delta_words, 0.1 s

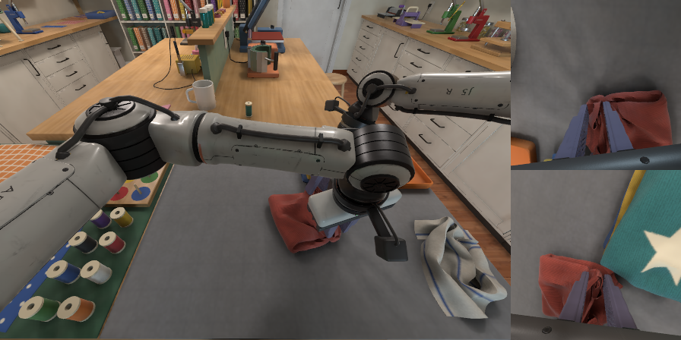R 160 396 316, -28 94 -17, 92 32 23, 26. L 180 396 202, 17 97 17, -95 21 -23, 26. Base. Head 0 46. Camera 1258, 0 72 70, 100 0 0

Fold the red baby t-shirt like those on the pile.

R right 4 up 1 tipright 1 L right 4 away 1 tipright 1 B500500500 E500501
